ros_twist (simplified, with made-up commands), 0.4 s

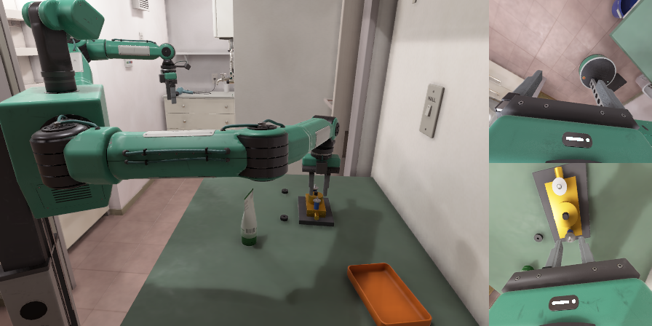R 738 -210 1111, -1 -1 -100, 86 -51 0, 33. L 418 525 1319, 0 0 -100, 0 -100 0, 110. Base. Camera 189 -931 1546, 35 86 -36, 92 -38 -1

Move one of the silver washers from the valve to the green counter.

right_twist: {linear: {x: -0.001, y: 0.002, z: -0.047}, angular: {x: 0.00, y: 0.00, z: 0.00}}
right_gripper: {position: 0.033}
left_twist: {linear: {x: 0.000, y: 0.000, z: 0.000}, angular: {x: 0.00, y: 0.00, z: 0.00}}
left_gripper: {position: 0.110}
cmd_vel: {linear: {x: 0.000, y: 0.000}, angular: {z: 0.000}}
